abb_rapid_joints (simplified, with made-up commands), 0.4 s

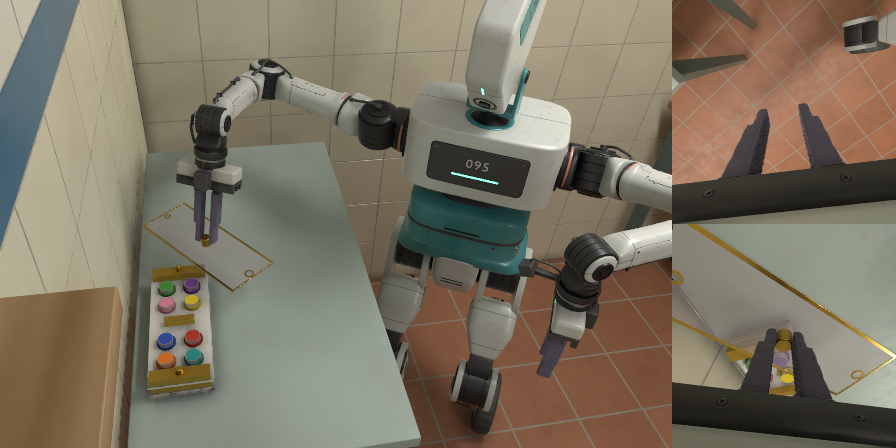R joints 77 105 -66 110 96 -82 3, 367 -527 106, 30 2 -95, -6 100 0, 21. L joints 118 44 -110 103 -71 86 -37, 450 210 113, 0 0 -100, -100 3 0, 38. Torso joints 277. Base. Camera 1256 33 1014, -73 -22 -64, -32 94 5
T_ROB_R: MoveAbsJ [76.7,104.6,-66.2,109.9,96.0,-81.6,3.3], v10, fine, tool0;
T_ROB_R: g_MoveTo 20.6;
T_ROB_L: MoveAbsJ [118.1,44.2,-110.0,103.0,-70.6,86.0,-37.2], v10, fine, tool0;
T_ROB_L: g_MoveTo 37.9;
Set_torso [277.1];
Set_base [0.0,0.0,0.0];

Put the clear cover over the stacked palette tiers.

T_ROB_R: MoveAbsJ [76.1,85.4,-59.7,100.8,83.6,-90.8,28.5], v300, fine, tool0;
T_ROB_R: g_MoveTo 0.0;
T_ROB_L: MoveAbsJ [118.1,44.2,-110.0,103.0,-70.5,86.0,-37.2], v10, fine, tool0;
